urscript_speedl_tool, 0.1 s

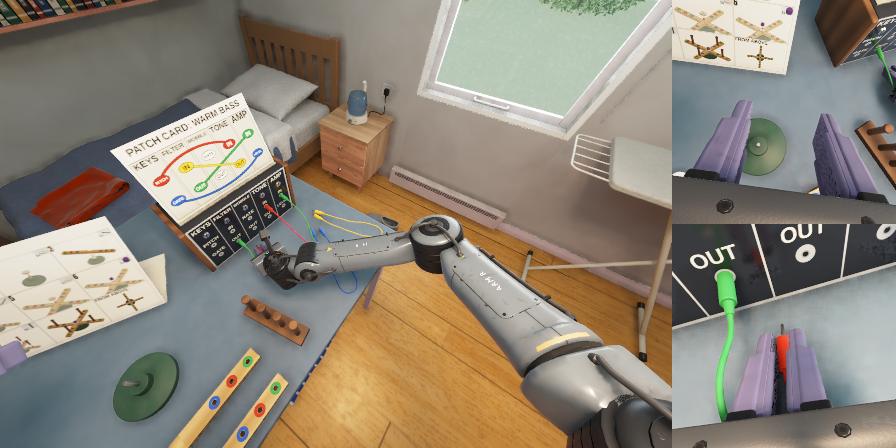R -244 669 383, -56 55 62, 74 0 67, 11. L -432 332 28, -24 77 60, 93 -1 38, 50. Base. Camera 687, 0 81 59, 100 0 0

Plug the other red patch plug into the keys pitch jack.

speedl(in_tool([0.018, 0.017, -0.010, 0.00, 0.00, 0.00]), a=5) # right
rq_move(255) # right
speedl(in_tool([0.000, 0.000, 0.000, 0.00, 0.00, 0.00]), a=5) # left
rq_move(119) # left
set_base([0.000, 0.000, 0.00])
